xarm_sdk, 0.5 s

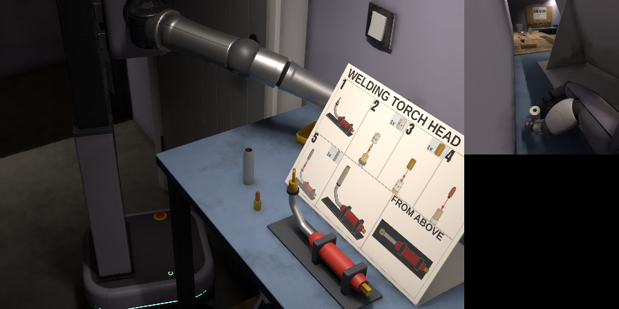R 609 -640 22, 73 -22 -65, -33 -94 -6, 17, tips 13 19 105, 13 60 106, 5 37 63, -8 34 56. Base. Camera -29 -1646 894, 16 80 -58, 98 -21 -1
arm.set_servo_cartesian([609.3, -640.4, 21.5, -174.8, -49.2, -23.4])
arm.set_gripper_position(180)
arm.move_thumb(13.0, 18.6, 104.7)
arm.move_index(12.9, 59.8, 105.9)
arm.move_middle(5.3, 36.9, 62.5)
arm.move_ring(-8.1, 33.7, 55.6)
base.move(0.0, 0.0, 0.0)

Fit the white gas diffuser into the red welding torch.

arm.set_servo_cartesian([609.2, -640.3, 21.0, -174.7, -49.2, -23.4])
arm.set_gripper_position(73)
arm.move_thumb(13.0, 24.6, 104.7)
arm.move_index(13.0, 50.7, 105.9)
arm.move_middle(5.2, 36.7, 61.9)
arm.move_ring(-8.1, 33.7, 55.4)
base.move(0.1, 0.0, 0.0)
